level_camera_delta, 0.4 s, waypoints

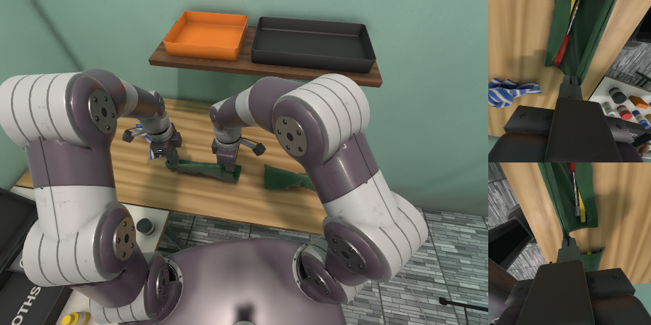R -43 571 367, -2 100 0, 17 0 99, 2. L -231 575 399, 1 100 -1, 1 -1 -100, 2. Base. Head -6 56. Camera 1460, 0 83 56, 100 0 0

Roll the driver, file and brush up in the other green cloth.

R508487535500500499498 L503488535500500501498 B500500500 E501500
